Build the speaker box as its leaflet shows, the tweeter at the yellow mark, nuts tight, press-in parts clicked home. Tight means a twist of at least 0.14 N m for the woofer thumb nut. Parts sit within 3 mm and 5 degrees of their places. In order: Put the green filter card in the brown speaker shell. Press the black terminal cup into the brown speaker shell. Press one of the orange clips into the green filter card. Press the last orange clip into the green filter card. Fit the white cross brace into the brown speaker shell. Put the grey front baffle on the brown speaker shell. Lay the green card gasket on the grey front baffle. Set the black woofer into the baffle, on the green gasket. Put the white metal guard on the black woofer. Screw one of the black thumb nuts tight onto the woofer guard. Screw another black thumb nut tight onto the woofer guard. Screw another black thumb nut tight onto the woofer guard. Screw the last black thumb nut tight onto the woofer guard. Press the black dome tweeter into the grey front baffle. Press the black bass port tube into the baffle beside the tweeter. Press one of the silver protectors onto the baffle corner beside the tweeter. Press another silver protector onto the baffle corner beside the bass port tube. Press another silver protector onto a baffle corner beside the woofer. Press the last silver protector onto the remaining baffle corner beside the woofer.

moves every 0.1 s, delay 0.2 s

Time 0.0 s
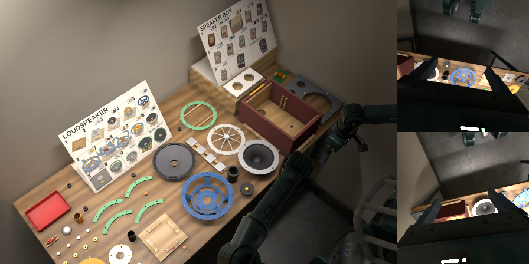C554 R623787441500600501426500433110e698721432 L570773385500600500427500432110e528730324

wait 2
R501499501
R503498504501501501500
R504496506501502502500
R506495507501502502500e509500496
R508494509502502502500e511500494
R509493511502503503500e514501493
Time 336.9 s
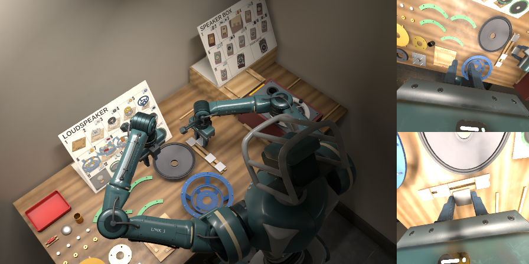C554 R507832488499600501431499573039e582774487 L461782425500600500568500574026e443752357

R536478531499500499500
R538483535
R539486535500500499500
R540487535500500498500
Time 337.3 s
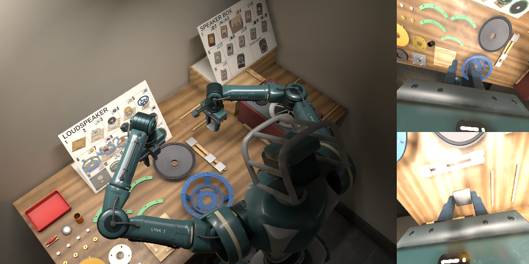C554 R521821501499600500431499573039e595768492 L461782425500600500568500574026e443752357

R539487534
R539486535500499499500
R539486534e528491501
R539486535500500499500
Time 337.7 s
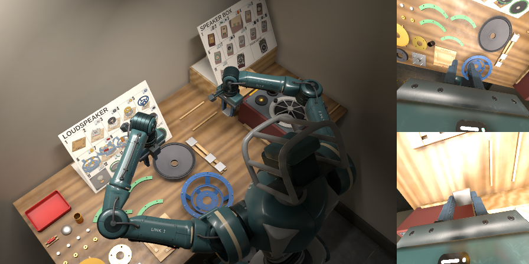C554 R536816514501600500431500572039e606767494 L461782425500600500568500574026e443752357

R537489533
R528498525500500499500
R518506516
R508507507
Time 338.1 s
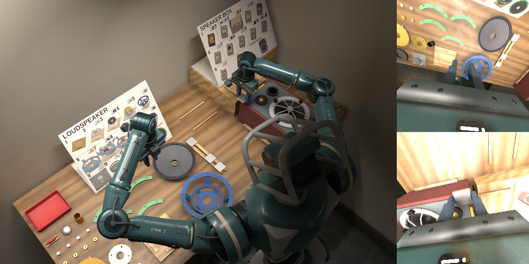C554 R553811529501600500431501572039e618764495 L461782425500600500568500574026e443752357

R502503502
hold
hold
R500506500500501501500
R499512500501501503500
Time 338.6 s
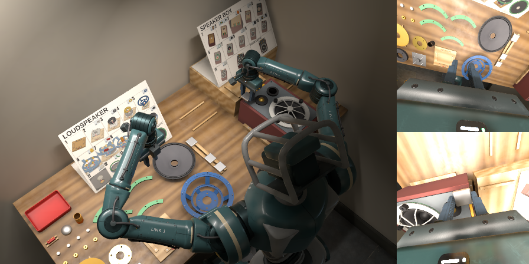C554 R555813531502600500431501572039e619765495 L461782425500600500568500574026e443752357

R500514500
R500510500
R500506500
hold
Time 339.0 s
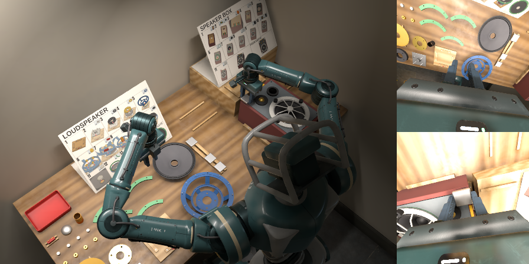C554 R555817531499600501431499573039e621767495 L461782425500600500568500574026e443752357

hold
hold
R500505500
R500510500
R500512500
